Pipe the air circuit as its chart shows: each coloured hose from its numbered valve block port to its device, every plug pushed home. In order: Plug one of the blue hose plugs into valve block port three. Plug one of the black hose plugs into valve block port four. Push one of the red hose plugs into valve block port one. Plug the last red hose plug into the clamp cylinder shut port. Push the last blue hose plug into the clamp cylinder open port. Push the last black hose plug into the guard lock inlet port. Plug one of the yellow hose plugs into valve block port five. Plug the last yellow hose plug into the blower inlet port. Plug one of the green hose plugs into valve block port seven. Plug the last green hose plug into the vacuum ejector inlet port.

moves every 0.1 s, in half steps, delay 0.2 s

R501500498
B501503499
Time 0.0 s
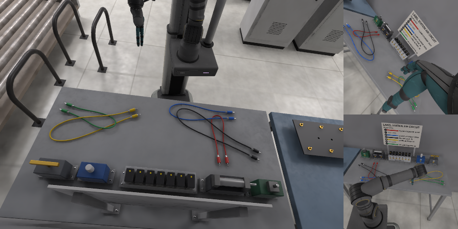C558 R480629430500600500510500400081t513490603i518589604m503590605e543589491

B504511497
B508521493
B513531490
B516541487
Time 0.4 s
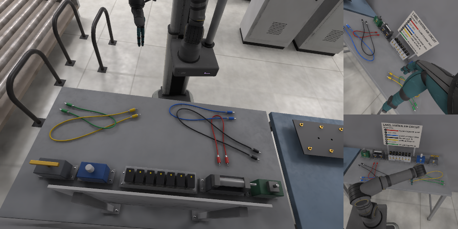C558 R483629429500600500509500400081t513490603i518589604m503590605e548589490

B519549485
B522555483
B524559481
B525561480
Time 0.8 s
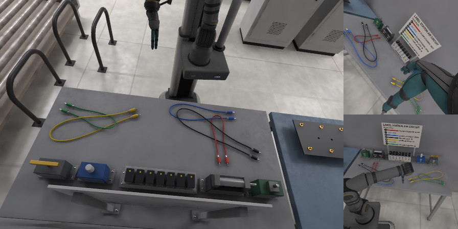C558 R502629426500600500505500400081t513490603i518589604m503590605e568589484

B525562480
B524561481
R499500497 B523558482
B521553483
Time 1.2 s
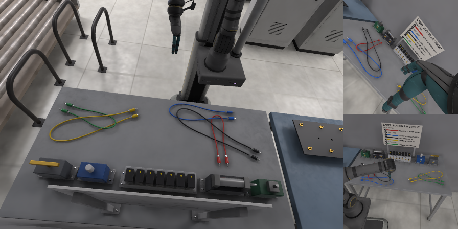C558 R525629420500600500499500400081t513490603i518589604m503590605e595589475

B518546485
B515538488
B511528491
B507518495
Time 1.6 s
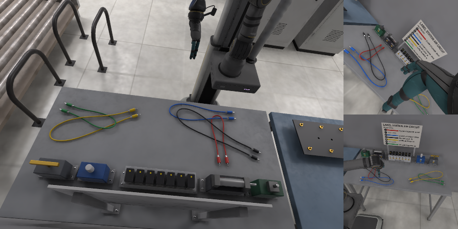C558 R543629415500600500494500400081t513490603i518589604m503590605e614589466

hold
hold
hold
hold
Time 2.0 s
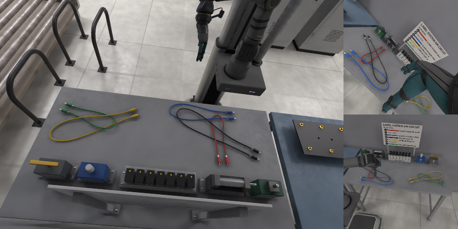C558 R546629414500600500493500400081t513490603i518589604m503590605e619589464

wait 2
Ri501500500
Rm501500500
Ri502500500m502500500
hold
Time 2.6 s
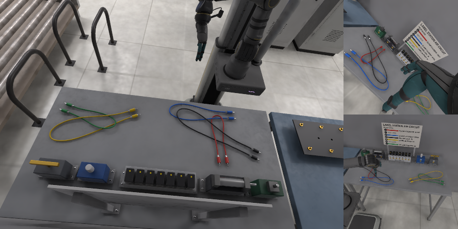C558 R546629414500600500493500400081t513490603i519589604m504590605e619589464

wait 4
R503504497500504500500t500505501i500492501m500494500
R507508494500512500500t500511501i500486501m500489500
R515514491500522500500t500512501i500487500m500488500
R523520486501534503500t500512500i500489500m500488500
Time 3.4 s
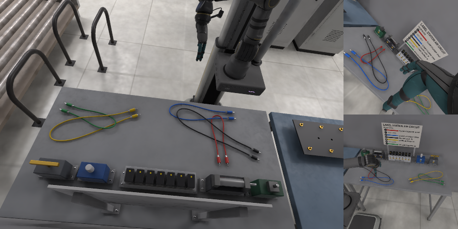C558 R546630414500600500491500400075t513495604i520581606m505584605e619589465

R529524482501542503500t500511500i500488500m500488500
R535528480501548503500t500512500i500488500m500488500
R535530480501550503500t500512500i500493500m500488500
R535532480501550503500t500509500i500495500m500495500
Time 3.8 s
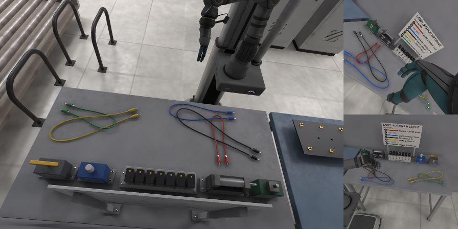C558 R550633412499600500471500404045t513509605i520565605m505569605e625591473

R535532480501550503500t500503500m500495500
R535532480501552503500t500499500i500499500m500499500
R537532481501552503500t500505499i500496499m500495499
R535532480501552503500t500502500i500499500m500499500
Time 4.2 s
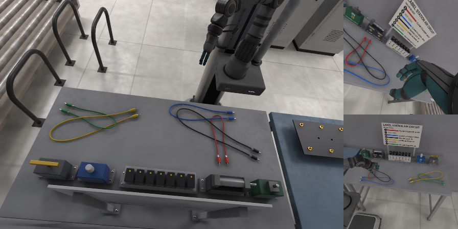C558 R556639409498600502446500416032t513516605i520561605m505561605e633592476

R535534480501550503500t500505499i500498499m500498499
R535534480501550503500t500499500i500501500m500501500
R535532478502552501500t500499500
R535532480502552501500
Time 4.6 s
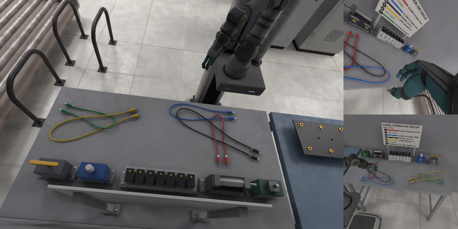C558 R562644406497600503425500434026t513520604i520559605m505559605e641594474

R535532480502552501500
R535534480502552501500
R535532480502552501500
R533534479502552501500
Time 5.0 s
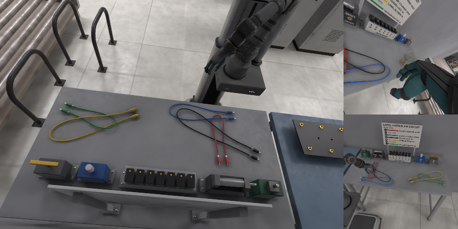C558 R567649403498600504410500457029t513519604i520560605m505560605e647594469

R533534479502552501500
R533534479502552501500
R534532482502552501500
R534532482502552501500
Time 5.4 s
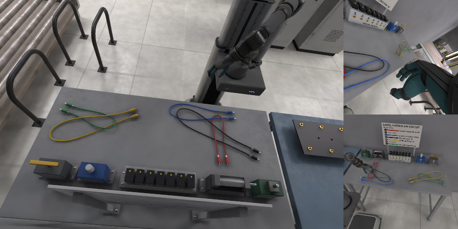C558 R573654400499600506401500484029t513519604i520560605m505560605e650594463

R534532482503550499500e494494454
R532530481501548498500
R523522486501536498500
R513512490
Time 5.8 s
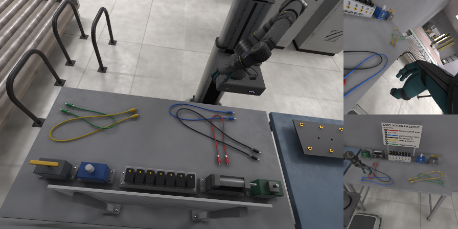C558 R579659398501600507401500511029t513519604i520560605m505560605e649594456

hold
hold
hold
hold
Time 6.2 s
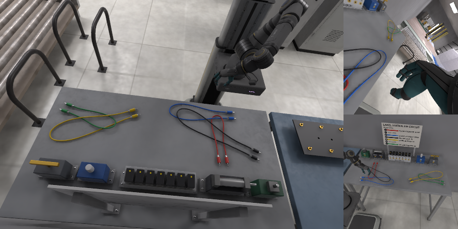C558 R580661397502600507402500521029t513519604i520560605m505560605e648593454

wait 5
R508510492500516500500
R519520486502532501500
R528528481502544501500
R532532481503548499500
R534534482503550499500
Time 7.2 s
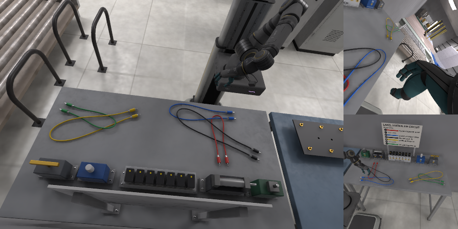C558 R582662396502600507405500530029t513519604i520560605m505560605e644592450

R534532482501550498500e432490456
R534530482501552498500e468502447
R535528480501552498500e512518436
R535530480501552498500
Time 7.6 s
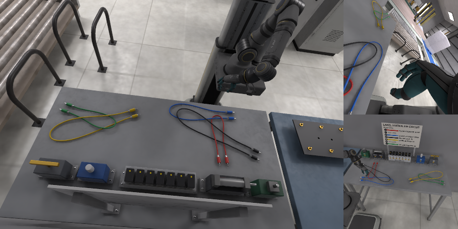C558 R587668393505600508416499554029t513519604i520560605m505560605e635590443

R535534480502550496500
R534536482502550496500
R534536482502550496500
R534534482502552496500
